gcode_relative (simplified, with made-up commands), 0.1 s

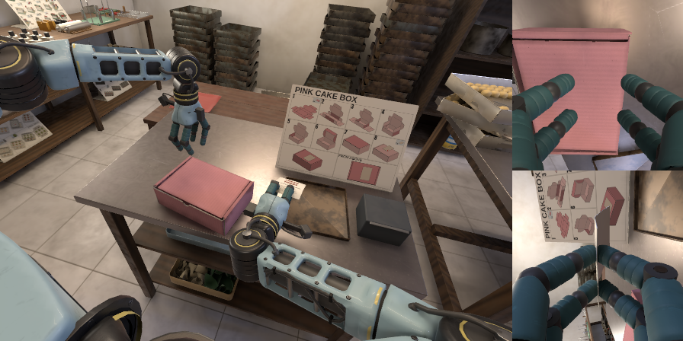R 509 -234 1011, 97 -5 -23, -23 2 -97, 0, tips 19 -6 130, 19 5 130, -19 5 131, -19 -5 131. L 584 59 1020, -1 0 -100, 99 -14 -1, 39, tips 19 27 132, 19 -27 131, -19 -27 131, -19 27 131. Base. Camera 76 -277 1447, 73 19 -66, 32 -94 8

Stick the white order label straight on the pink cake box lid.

T1 G91 G1 X-1.3 Y22.8 Z2.0 A0.2 B-0.1 C-0.4 S0.0
